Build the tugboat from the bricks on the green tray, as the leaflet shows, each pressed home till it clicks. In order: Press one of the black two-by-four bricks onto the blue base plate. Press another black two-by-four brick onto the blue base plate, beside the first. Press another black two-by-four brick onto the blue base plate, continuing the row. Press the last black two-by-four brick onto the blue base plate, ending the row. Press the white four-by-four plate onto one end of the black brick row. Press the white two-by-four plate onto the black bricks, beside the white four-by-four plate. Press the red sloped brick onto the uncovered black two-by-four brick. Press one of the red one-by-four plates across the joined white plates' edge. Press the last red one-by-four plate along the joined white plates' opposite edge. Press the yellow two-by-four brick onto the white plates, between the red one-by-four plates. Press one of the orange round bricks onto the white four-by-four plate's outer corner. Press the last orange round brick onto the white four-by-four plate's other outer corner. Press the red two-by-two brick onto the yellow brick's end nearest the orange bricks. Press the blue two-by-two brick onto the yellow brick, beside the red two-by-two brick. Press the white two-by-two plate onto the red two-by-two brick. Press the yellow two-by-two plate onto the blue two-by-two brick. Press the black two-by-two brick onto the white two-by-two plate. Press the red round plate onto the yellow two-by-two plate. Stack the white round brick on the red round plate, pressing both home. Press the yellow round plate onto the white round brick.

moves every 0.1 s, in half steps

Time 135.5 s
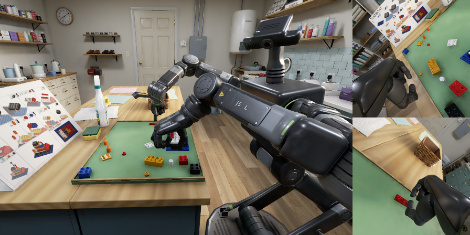C521 R472587474499600505489495599001t518535607i518559608m506544574r490540566l479539560e519517507 L495568364495600501599506486006t517468607i518438608m506456574r491460566l479461559e566535296

R504528502
R501526502500502500500
R501520502
R503514500
hold
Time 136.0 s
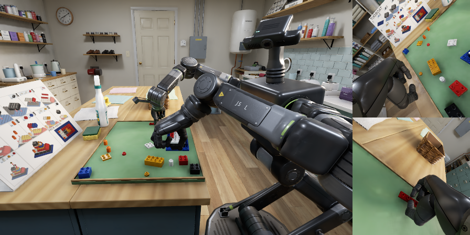C521 R472593474499600505490495599001t518536606i518559608m506544574r490540566l479539560e517520507 L495568364495600501599506486006t517468607i518438608m506456574r491460566l479461559e566535296

hold
Rt500499501
R501502502i500499500
hold
Rt500503501i499500500
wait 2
Rt500498500i500498499
Rt500500499i501496498m500500498r500500499l500500498
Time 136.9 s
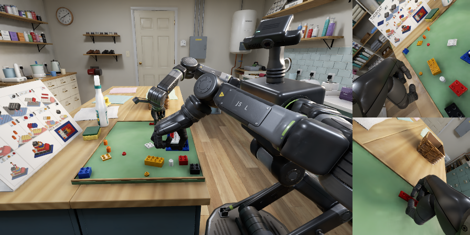C521 R472593474499600505490495599000t518538605i518560607m506544574r490540566l479539560e517520506 L495568364495600501599506486006t517468607i518438608m506456574r491460566l479461559e566535296

Rm500500497r500500497
Rm500500497l501500497
Rm500500497r500500497
Rm500500497r500500497l501501498
Rm500500497l500500498
hold
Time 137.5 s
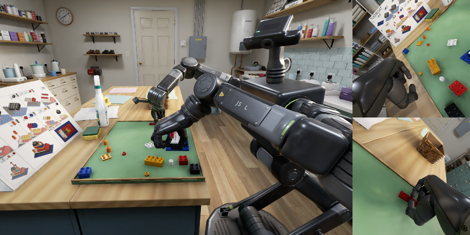C521 R472593474499600505490495599000t518537605i519559607m506544568r490540561l479539555e517520507 L495568364495600501599506486006t517468607i518438608m506456574r491460566l479461559e566535296

Rm500500498r500501498l500501498
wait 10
Ri500499500
R501498502t500501500i500499500
Rt500499500i500501500
R504496502t500498500i500502500
hold
R501494502t500498500
R501496502t500498501m500500504r500500502l500500502
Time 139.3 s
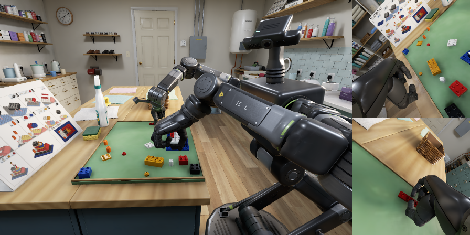C521 R472593474500600505490495599002t517535605i519561607m506544567r490541559l479541553e517520507 L495568364495600501599506486006t517468607i518438608m506456574r491460566l479461559e566535296

Rt500497501i499501501m500500506r500499504
Rr500499504
R501494502r500500504l500500502
R501488502m500500502r500500502
R501476502r500500502l500500502
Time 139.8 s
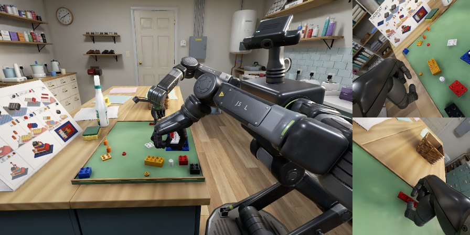C521 R472592474500600505490495599005t517532606i518562608m506543573r490540564l478541557e518519507 L495568364495600501599506486006t517468607i518438608m506456574r491460566l479461559e566535296

R503466500
R503460500r500500501
R503462500m500500501l501498502
R501474502
Rl500499501
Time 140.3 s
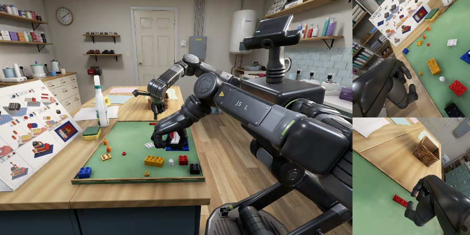C521 R472584474500600505490495599005t517532606i518562608m506543574r490540566l479539559e519516507 L495568364494600501599506486006t517468607i518438608m506456574r491460566l479461559e566535296

R501496502
hold
hold
R501502502i500499499
R500508500500498500500t500503499i500497498m500500499r500500499l501500499e498500494
R500512500t500502500i500498500m500501500r500500501l501500500e498500494
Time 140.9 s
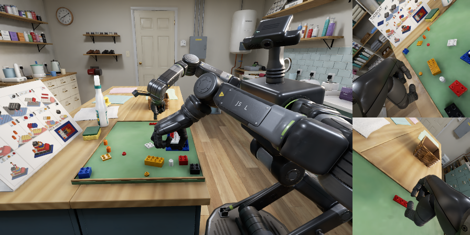C521 R472585474500600505489495599003t517534606i518560607m507543574r490540565l479539559e519516507 L495568364495600501599506486006t517468607i518438608m506456574r491460566l479461559e566535296

R500510500t500501500i500499500r499500500
R501506502t500502499i500498499m500500499r500501499l500500499
Rt500500501i500499501m499500500r500501500l500500501
Rt501500500i500499500
Rt500502499i500497499m500500499r500500499l500500499
Rt499500500i500499500m500500501r500499500l500500499
R503504500501500502500t500500501i500500501l500500501
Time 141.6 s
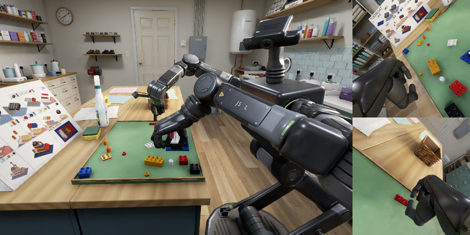C521 R472587474500600505489495599000t517536605i519558607m506543573r490540565l479539558e519516507 L495568364495600501599506486006t517468607i518438608m506456574r491460566l479461559e566535296

R503516500t500499501i500501501r500500501l500500501
R503526500
R503528500
R503524500
R501516502
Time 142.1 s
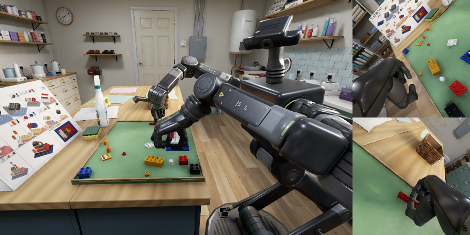C521 R472592474499600505489494599001t517535606i519559608m506543574r490540566l479539560e518519506 L495568364495600501599506486006t517468607i518438608m506456574r491460566l479461559e566535296

R501510502
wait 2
Rt500500501
hold
Rt500502501i500498501
Rt500504501i500496501
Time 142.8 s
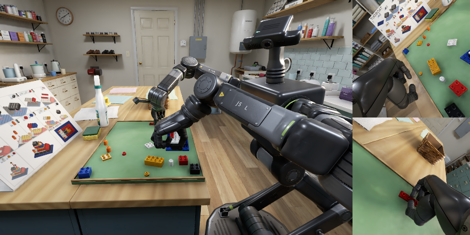C521 R472593474499600506489494599000t517537606i519557607m506543574r490540566l479539560e517519506 L495568364495600501599506486006t517468607i518438608m506456574r491460566l479461559e566535296

Ri500496501
Ri500496500
Rt500498500i500499500
Rt500501499i500498499m500500499r500500499l500500499
Rt501503498i501496498m500500497r500500497l501500497
Rt501504498
Ri501496498m500500497r500500497l501501497
Rm500500497r500500497
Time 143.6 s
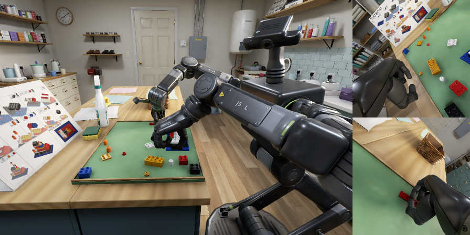C521 R472593474499600506489494599000t518538605i519555607m506543571r490540563l479539556e517519506 L495568364495600501599506486006t517468607i518438608m506456574r491460566l479461559e565535296

Rm500500497l500500498
Rm500500497r500500497l500500498
hold
Rm500500497r500501497l500501498
R504496499
R506482495499496498500m500500497l500501498
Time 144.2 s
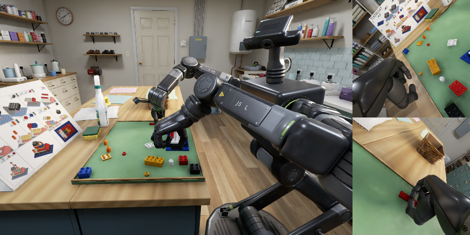C521 R472593474499600506489494599000t518538606i519555607m506544566r491541558l479541553e517519506 L495568364495600501599506486006t517468607i518438608m506456574r491460566l479461559e566535296

R513468484500486500500r499501498
R524458470500474500500
R537458454500462500500t500504498i501496498m500501499r499501499l500501499
R547458441500452500500
R552460428500444500500
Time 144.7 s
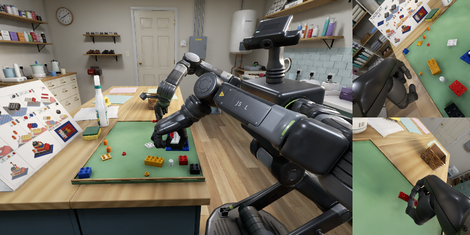C521 R479585465498600505465495594000t518538606i520554607m506544563r490542556l478542551e520513506 L495568364494600501599506486006t517468607i518438608m506456574r491460566l479461559e566535296

R557462422500436500500
R560466416499434498500e513464481
R564470414499432498500
R564476414500432500500
R562482415500430500500
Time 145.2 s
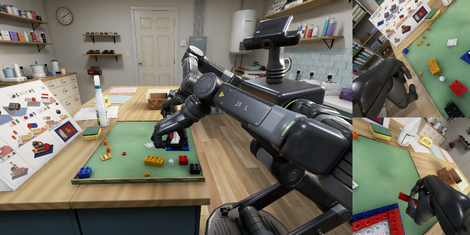C521 R494577444495600504420494560000t517539606i520554607m506545563r490542556l478542551e523505502 L495568364495600501599506486006t517468607i518438608m506456574r491460566l479461559e566535296

R559488420499434498500
R554496427499440498500
R547506438499448498500
R539518450499458498500
R529524463499470498500
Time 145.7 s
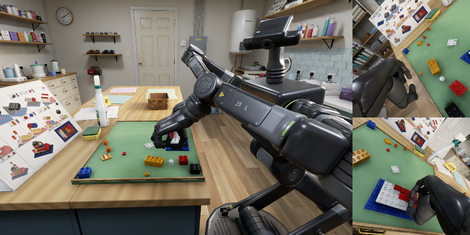C521 R506577427495600501401495516000t517539606i520554607m506545563r490542556l478542551e522504496 L495568364495600501599506486006t517468607i518438608m506456574r491460566l479461559e565535296

R516526482497484500500
R508520494e495504491
R503510500500498500500e497500497
Re500498497
hold
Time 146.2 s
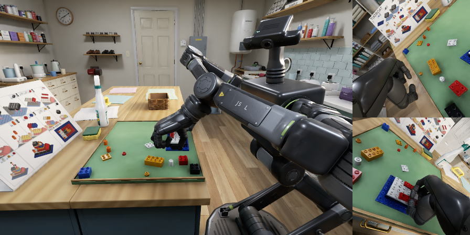C521 R508581424495600501400495508000t517539606i520554607m506545563r490542556l478542551e520505494 L495568364495600501599506486006t517468607i518438608m506456574r491460566l479461559e565535296

hold
R501502507498508501500
R500508510498514501500
R502512509500512500500
R502510506
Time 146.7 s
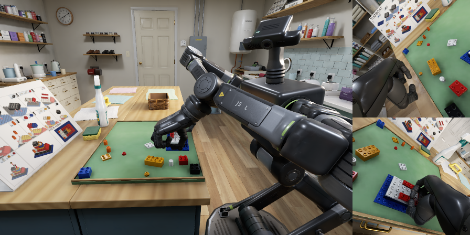C521 R508583425495600501401495514000t517539606i520554607m506545563r490542556l478542551e520506492 L495568364494600501599506486006t517468607i518438608m506456574r491460566l479461559e565535296

R498506504
hold
R501500504
R507500505
R504500505
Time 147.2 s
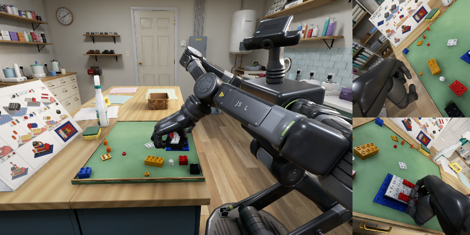C521 R508584425495600501401495515000t517539606i520554607m506545563r490542556l478542551e519507493 L495568364495600501599506486006t517468607i518438608m506456574r491460566l479461559e565535296

R498500504
R499500506
R504500505t502504498i500496498r500501500
R504500502
R503500500t502502499i500497499
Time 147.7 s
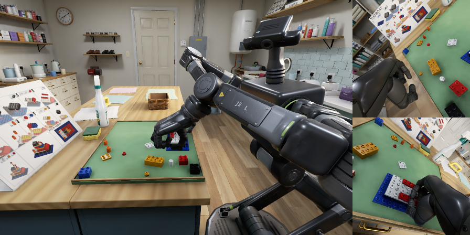C521 R508584426495600501401495515000t517539606i519554607m506545563r490542556l478542551e519507493 L495568364495600501599506486006t517468607i518438608m506456574r491460566l479461559e565535296

R502504499t502503499l500499501
R502510499
R503516500i500496498
R501520502l501500500
R501520502t503504499
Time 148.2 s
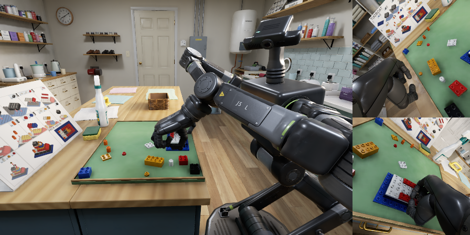C521 R508585426494600501401494515000t517538605i519554606m506545563r490543556l478541552e519508492 L495568364494600501599506486006t517468607i518438608m506456574r491460566l479461559e565535296

R503522500
R503522500t502504499l500501499
hold
hold
R501514502t501502500i500498500
R503508500t500500501i500500501l500499501
